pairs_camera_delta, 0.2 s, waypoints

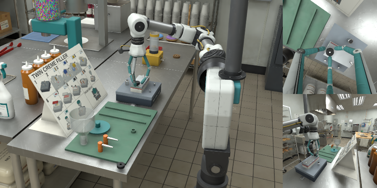R -22 -59 1636, -2 89 46, 30 -43 85, 37, tips 0 -25 200, 22 12 200, -21 12 200. Base. Camera 808, 2 -89 -46

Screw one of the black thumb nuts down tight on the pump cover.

position x=+0 y=+0 z=-1 rotation rx=+0.9 ry=-34.6 rz=-18.0 thumb thumb_x=+0 thumb_y=+0 thumb_z=+0 index index_x=+0 index_y=+0 index_z=+0 middle middle_x=+0 middle_y=+0 middle_z=+0 | base forward=+0 left=+0 turn_left=+0.0
